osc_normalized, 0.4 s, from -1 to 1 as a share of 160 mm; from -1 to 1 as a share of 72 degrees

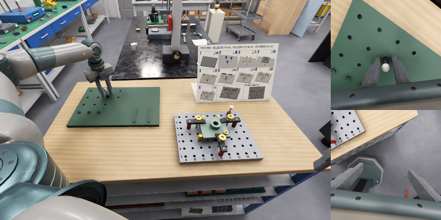R 453 -260 224, 0 0 -100, 0 -100 0, 128. L 522 661 35, 0 0 -100, 96 -30 0, 33. Base. Head 31 45. Camera 124 43 574, 61 36 -71, 51 -86 0

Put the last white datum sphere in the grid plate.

[0.000, 0.000, 0.000, 0.000, 0.000, 0.000, -1.00, -0.001, -0.007, -0.003, -0.002, 0.001, 0.000, 1.00, 0.000, 0.000, 0.000, 0.000, 0.000]
